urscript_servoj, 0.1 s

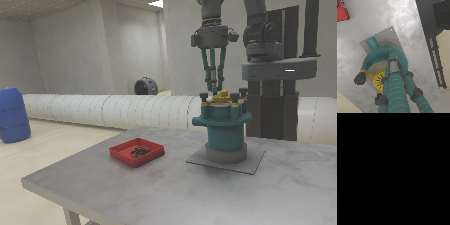R joints 0 21 11 125 -13 51 38, 473 -96 992, 0 0 -100, -95 -31 0, 25. Torso joints 778. Camera 1204 192 1104, -81 -54 -23, -54 84 -9
servoj([-0.0037, 0.3683, 0.1880, 2.1894, -0.2315, 0.8935, 0.6560])
rq_move(205)
set_torso([0.778])

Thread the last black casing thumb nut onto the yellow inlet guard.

servoj([-0.0823, 0.4827, 0.2128, 2.1626, -0.2411, 0.9076, 1.1173])
rq_move(223)
